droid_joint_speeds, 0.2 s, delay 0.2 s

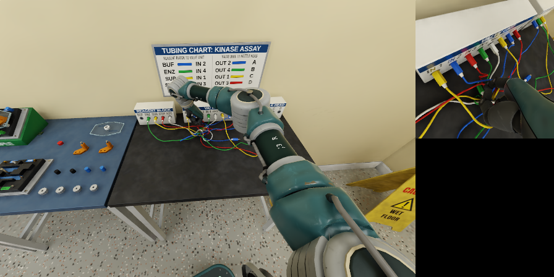R joints 87 21 -100 46 -100 87 -64, 699 -191 83, 0 34 -94, 1 -94 -34, 0, tips 32 78 95, 29 110 121, 5 40 64, -10 38 59, -22 38 54. Torso joints 725. Base. Head -24 46. Camera 129 -36 597, 63 -28 -72, -40 -91 0

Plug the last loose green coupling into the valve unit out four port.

[-0.04, -0.01, -0.01, -0.03, -0.01, -0.04, 0.00, 1.00, 0.000, 0.000, 0.000, 0.000, 0.000, 0.000, 0.000, 0.000, 0.000, 0.000, 0.000, 0.000, 0.000, 0.000, 0.000, 0.000, 0.000, 0.000, 0.00, 0.00, 0.00]
